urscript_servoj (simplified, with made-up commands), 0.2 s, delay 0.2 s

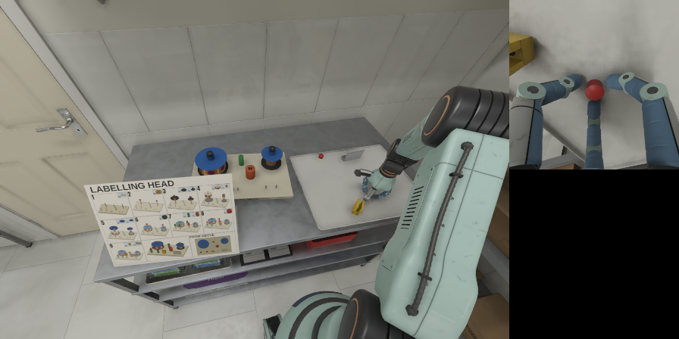R joints 43 48 93 5 36 12, 393 -375 859, 0 0 -100, 52 -85 0, 35, tips 0 -25 147, 22 13 147, -22 13 147. Torso joints 316. Base. Head -12 50. Camera 44 194 1564, 63 -14 -76, -21 -98 0
servoj([0.7470, 0.8387, 1.6179, 0.0931, 0.6266, 0.2014])
rq_move(193)
set_thumb([0.000, -0.025, 0.147])
set_index([0.022, 0.013, 0.147])
set_middle([-0.022, 0.013, 0.147])
set_torso([0.316])
set_base([0.000, 0.000, 0.0000])
set_head([-0.2116, 0.8650])

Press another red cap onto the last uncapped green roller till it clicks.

rq_move(219)
set_thumb([0.000, -0.017, 0.147])
set_index([0.015, 0.009, 0.147])
set_middle([-0.015, 0.009, 0.147])
